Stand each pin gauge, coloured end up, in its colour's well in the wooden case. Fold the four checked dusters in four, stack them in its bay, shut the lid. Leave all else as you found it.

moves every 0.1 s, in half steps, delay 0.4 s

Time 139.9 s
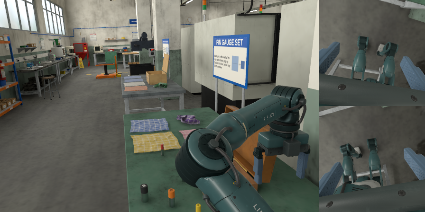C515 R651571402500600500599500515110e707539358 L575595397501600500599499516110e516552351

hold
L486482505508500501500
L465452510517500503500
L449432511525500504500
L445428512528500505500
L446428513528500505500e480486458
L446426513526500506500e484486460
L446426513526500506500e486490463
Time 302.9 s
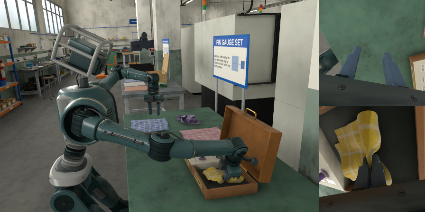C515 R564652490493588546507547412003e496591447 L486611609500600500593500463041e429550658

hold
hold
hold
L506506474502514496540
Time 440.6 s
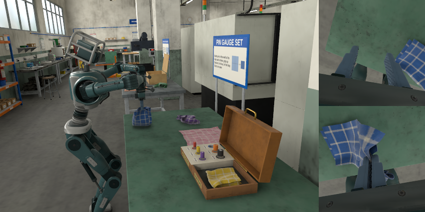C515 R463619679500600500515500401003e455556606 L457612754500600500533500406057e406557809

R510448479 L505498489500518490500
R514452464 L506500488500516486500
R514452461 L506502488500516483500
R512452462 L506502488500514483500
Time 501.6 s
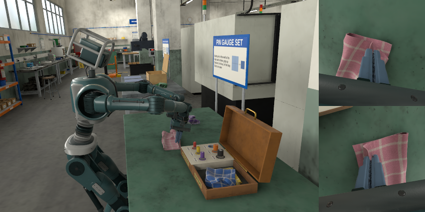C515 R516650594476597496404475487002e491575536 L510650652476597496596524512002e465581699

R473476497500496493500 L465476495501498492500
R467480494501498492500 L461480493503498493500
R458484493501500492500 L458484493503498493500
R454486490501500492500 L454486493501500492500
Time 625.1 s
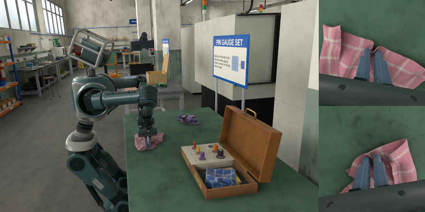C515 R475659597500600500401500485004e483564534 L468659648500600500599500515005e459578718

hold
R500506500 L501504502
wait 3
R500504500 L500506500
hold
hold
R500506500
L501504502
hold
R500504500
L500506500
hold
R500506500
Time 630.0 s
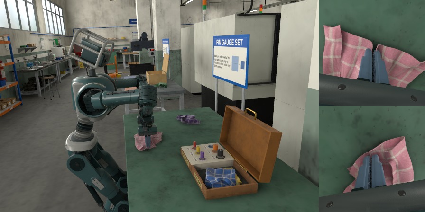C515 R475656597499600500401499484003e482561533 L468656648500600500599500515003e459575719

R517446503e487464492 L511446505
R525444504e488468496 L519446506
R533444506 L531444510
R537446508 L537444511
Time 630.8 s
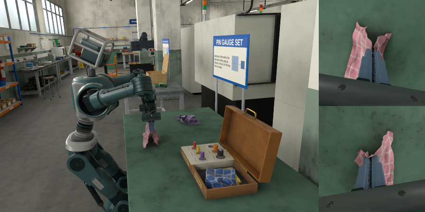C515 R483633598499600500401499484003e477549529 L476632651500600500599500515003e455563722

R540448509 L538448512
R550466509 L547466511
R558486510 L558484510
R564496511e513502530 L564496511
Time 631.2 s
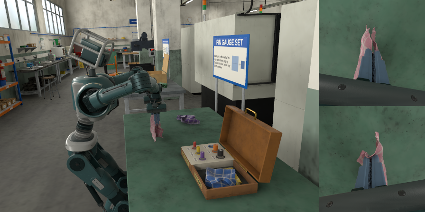C515 R492621600499600500401499484003e476546530 L484620653501600500599500515003e454558722

R561496511 L558496510
R537496508 L536496506
L514498502500500500500
R502500499
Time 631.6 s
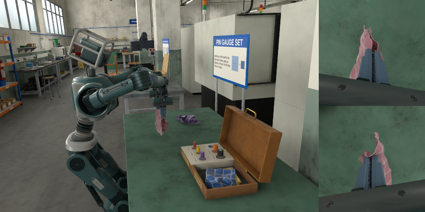C515 R505615602499600500401499484003e478545534 L496614656500600500599500515003e456557720

hold
hold
hold
hold
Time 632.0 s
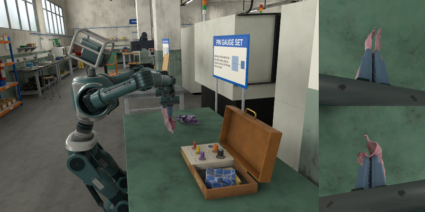C515 R509614603499600500401499484003e479546536 L501613656500600500599500515003e457557718

hold
hold
hold
hold
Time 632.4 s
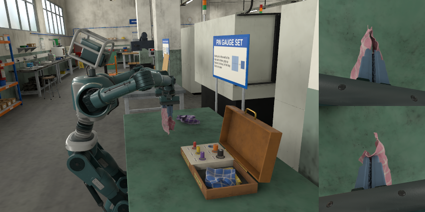C515 R510614603499600500401499484003e479546536 L501613656500600500599500515003e457557718

hold
hold
hold
hold
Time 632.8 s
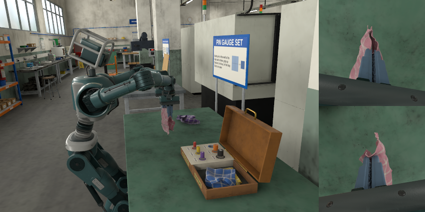C515 R510614603499600500401499484003e479546536 L501613656500600500599500515003e457557718

hold
hold
hold
hold
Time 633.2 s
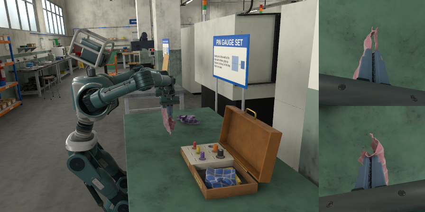C515 R510614603499600500401499484003e479546536 L501613656500600500599500515003e457557718

hold
hold
hold
hold
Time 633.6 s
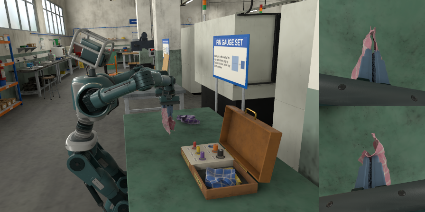C515 R510614603499600500401499484003e479546536 L501613656500600500599500515003e457557718

hold
hold
hold
hold
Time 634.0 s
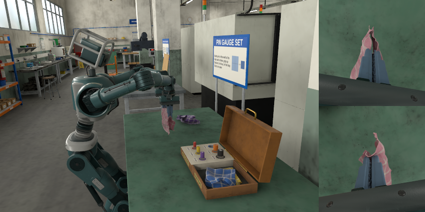C515 R510614603499600500401499484003e479546536 L501613656500600500599500515003e457557718

hold
hold
hold
hold
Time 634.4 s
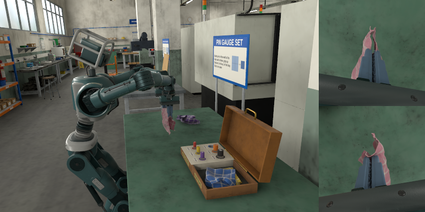C515 R510614603499600500401499484003e479546536 L501613656500600500599500515003e457557718

R500502500 L501504502
R509516499 L510516503
R519530499499500498500 L516530506
R524538500 L522540507
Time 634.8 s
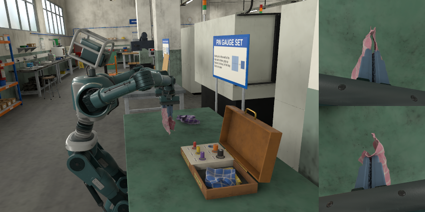C515 R510614603499600500401499484003e479546536 L501613656500600500599500515003e457557718

R522536500 L519540506
R505534497 L505534504
R488530496 L487530499
R479528495 L481528497
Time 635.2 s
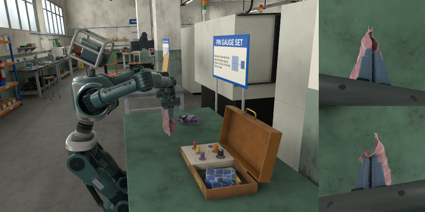C515 R512618603500600500401500484003e480548537 L503618657500600500599500515003e458560717

R479528495499500498500 L478528496
R475528496499500496500 L474528498502498496500
R469528495501500494500 L471528496503498493500
R468528493501500492500 L468528496503500493500e492500510
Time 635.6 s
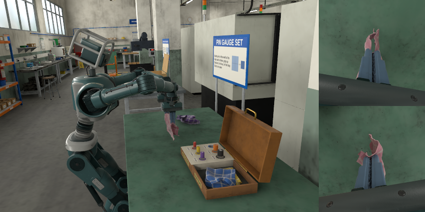C515 R512625602500600500401500484003e481551537 L503625657500600500599500515003e459563718

R468528493501500492500e495496489 L468528496503502493500
R468528493501500492500 L468528496501500492500
R468528493500500493500 L468528496501500492500
R470528492501500492500 L471528496501500492500
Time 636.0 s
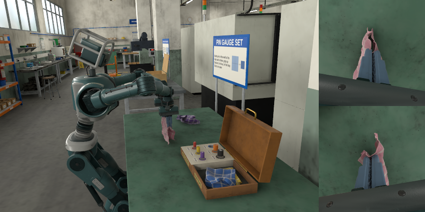C515 R506631601503600500401503484003e480553534 L498631656503600501599497516003e457564720

R472526495502500489500 L473526497503500490500
R474526494502500489500 L475524496502500489500
R474524494500500490500 L475524496502500489500
R474524494502500489500 L473524497502500489500
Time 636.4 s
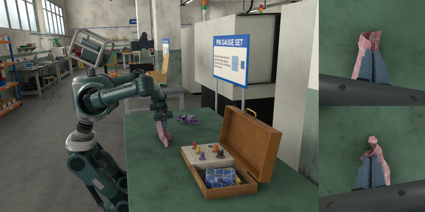C515 R500637600509600501402510484003e480553532 L491637655509600501598491515003e456566722

R475524496501500487500 L473526497504500488500
R477524494501500487500 L473526497504500488500
R475524493502500489500 L475524496502500489500
R473522492500500490500 L473520497502500489500
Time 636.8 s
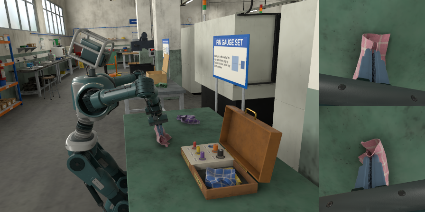C515 R494643599517598503403518484003e480554532 L485642654517598503597483515003e456568723

R471518493500500490500 L471518496503500490500
R469516495501500492500e505510511 L471516496501500492500
R471516493501500492500 L472514495501500492500
R471516493501500492500 L471516496501500492500
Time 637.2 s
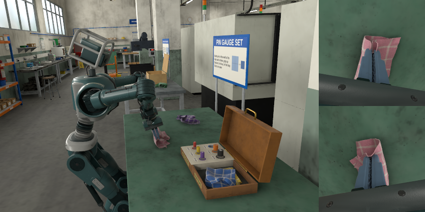C515 R488648598526596504405526484003e481557532 L480647654526597504595474515003e456571722

R469516495501500492500e506536501 L471516496503500490500
R469516495500500493500e505550497 L469516495503500490500
R471516493499500491500 L469516495501500492500
R470518492500500490500 L468516496503500490500
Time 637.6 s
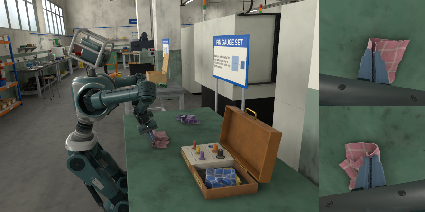C515 R482651597532594505407533484003e482560533 L473651653532595505593468515003e457575721

R468518493502500489500 L469518497503500490500
R479510495 L481510497
L493504500
hold
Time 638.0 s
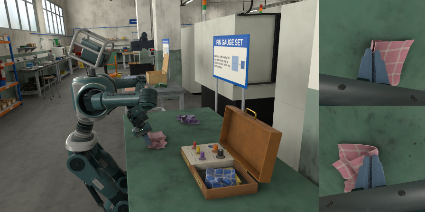C515 R476655596538592506409539484003e483569534 L467654651538592506591461515003e459580718

hold
R500502500499500498513 L500500500500500500513
Le503492498
R500500500
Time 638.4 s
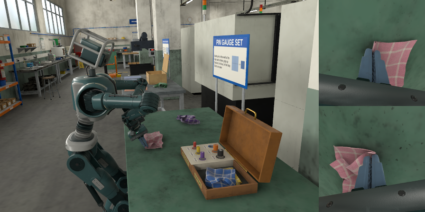C515 R472656596542591507411543485003e484572535 L463656651542591506590458514003e460582716

hold
hold
hold
R494480499498502511500 L496480501500500510500
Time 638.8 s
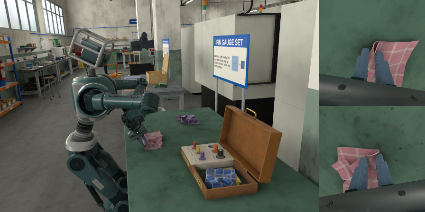C515 R472656596543590506411543485016e484573536 L463656651542591506589458514016e460581716

R489460498496502522500 L490460500498500518500
R484448499496500525500 L486450498496500522500
R486450500497500524500e484448477 L486454498496500522500
R491468501e490464490 L492472499496500515500
R497490500499500506500 L497490500
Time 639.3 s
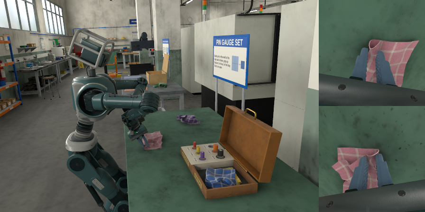C515 R471654596538592505409538485016e483568533 L463653651538592506591462514016e460578718

L500500500501500502500
R500500500
hold
R500498503500498500540 L501498502500502500500
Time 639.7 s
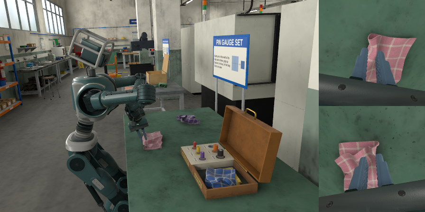C515 R469645596525597504405525485016e481560531 L460645651526597504595474515016e458573721

R500490507498486501540 L505490511501512502500
R502480513497472502540 L508480519501522504500
R500476517495466503540 L510474522502526506500
R500474517495464503540 L512474524503526508500
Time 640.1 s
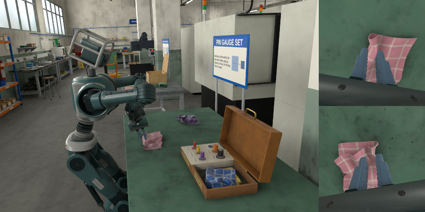C515 R469645596525597504404525484016e481560531 L460645651525597504596474515016e458572720

R500474517495464503540 L513474522505526507500
R501474516495466503540 L512474524503528505500
R500476517495466503540e495470511 L512476524502528506500
R500476517495466503540 L512476524502528506500
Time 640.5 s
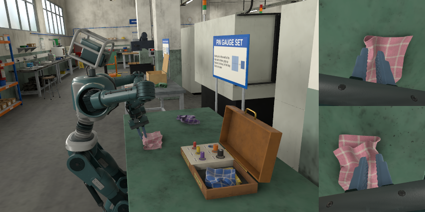C515 R469641598522597506409523466016e480555532 L462641655523597502597477499016e452567727

R500474517493464505540 L512474524502528506500
R500474517493464505535 L512474524505528507500
R501474516495464503500 L512474524505526507500e476478514
R501476516495466503500 L510476525503526508500
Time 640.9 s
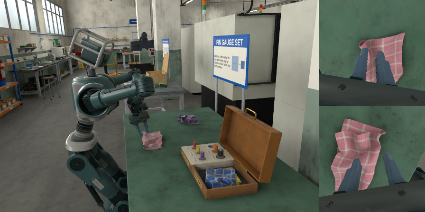C515 R469635603517598507422518440053e479550533 L465635660519598499596482477016e445563733

R501474516495466503500 L510476525502528506500
R500474517495464503500 L512474524502528506500
R499474516495464503500 L512474524503528505500
R500476514495466503500 L512474524503528505500
